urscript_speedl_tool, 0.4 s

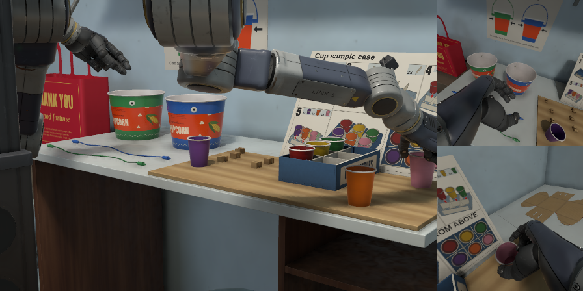R 406 241 1163, 8 71 70, 99 0 -12, 37, tips 15 10 125, 15 82 125, 6 43 75, -10 40 66, -21 39 59. L -232 88 1443, 70 71 -6, -8 0 -100, 28, tips 15 -25 124, 23 -68 126, 7 -69 125, -10 -40 66, -21 -39 59. Base. Camera 319, 0 19 98, 100 1 0

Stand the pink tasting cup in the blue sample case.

speedl(in_tool([0.015, -0.006, -0.008, 0.01, 0.00, -0.01]), a=5) # right
rq_move(161) # right
set_thumb([0.000, 0.000, 0.000]) # right
set_index([0.000, -0.002, -0.001]) # right
set_middle([0.000, 0.000, -0.007]) # right
set_ring([0.002, 0.002, -0.005]) # right
set_little([0.001, 0.000, -0.006]) # right
speedl(in_tool([0.000, 0.000, 0.000, 0.00, 0.00, 0.00]), a=5) # left
rq_move(181) # left
set_thumb([0.000, 0.000, 0.000]) # left
set_index([0.000, 0.000, 0.000]) # left
set_middle([0.000, 0.000, 0.000]) # left
set_ring([0.000, 0.000, 0.000]) # left
set_little([0.000, 0.000, 0.000]) # left
set_base([0.000, 0.000, 0.000])
